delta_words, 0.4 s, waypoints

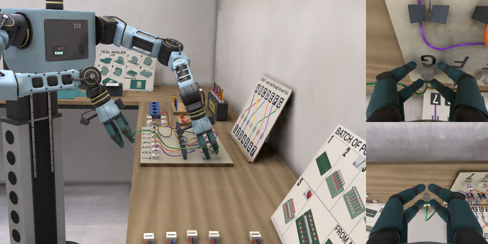R -167 375 1284, 51 86 4, -8 0 100, 4, tips 18 -10 131, 19 10 131, -19 13 132, -19 -13 132. L 116 467 1481, 37 93 -3, -8 6 99, 39, tips 18 28 131, 19 -28 131, -19 -14 126, -19 14 126. Base. Camera 509, 1 24 97, 100 -3 0

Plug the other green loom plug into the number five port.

R right 0 close 1t500501500i500499500m500463475r500537475 L up 1 tipaway 0 close 1t500500500i500500500m500494503r500504502 B500500500
